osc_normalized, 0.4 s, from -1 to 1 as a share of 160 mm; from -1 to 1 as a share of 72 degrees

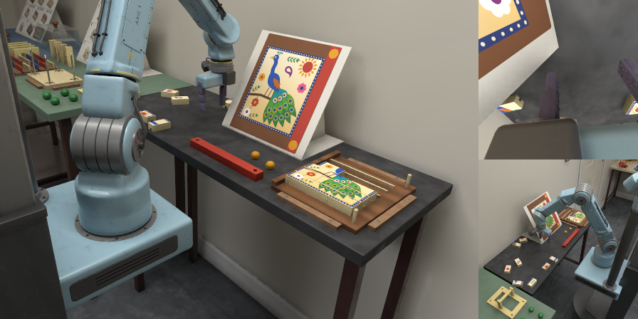R 486 160 74, 0 -2 -100, -100 -2 0, 64. Base. Camera -249 -681 443, 63 64 -45, 73 -68 4

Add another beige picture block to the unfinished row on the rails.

[0.537, 0.455, -0.010, -0.070, -0.065, 0.098, -0.78, 0.000, 0.000, 0.000]
